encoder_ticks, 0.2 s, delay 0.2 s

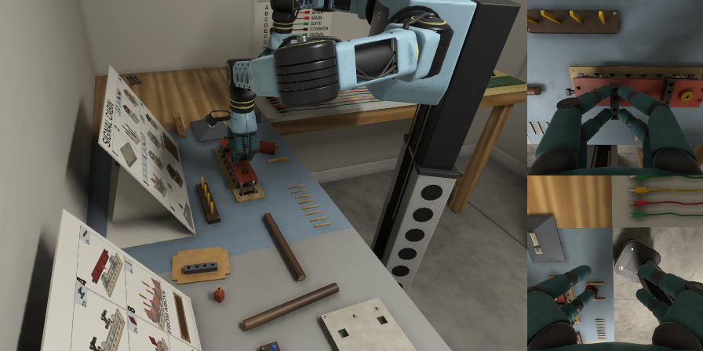R joints 80 58 -79 130 -93 95 44, 364 -178 189, 0 0 -100, -89 -46 0, 57, tips 19 -37 119, 19 36 119, -19 36 119, -19 -36 119. L joints 91 47 -110 111 -97 72 3, 425 167 84, 0 0 -100, 46 -89 0, 7, tips 18 11 131, 19 -12 131, -19 -12 131, -19 11 131. Torso joints 771. Base. Camera 282 959 588, 8 -81 -58, -99 -13 4
2956,2712,1149,3529,991,3131,2545,57,19,-37,119,19,36,119,-19,36,119,-19,-36,119,3084,2579,796,3316,946,2866,2082,7,18,11,131,19,-12,131,-19,-12,131,-19,11,131,771,0,0,2048

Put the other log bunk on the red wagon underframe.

2956,2712,1149,3529,991,3131,2546,57,19,-36,119,19,37,119,-19,37,119,-19,-37,119,3081,2579,794,3314,944,2864,2078,0,18,0,126,19,4,123,-19,3,124,-19,-4,124,771,0,0,2048
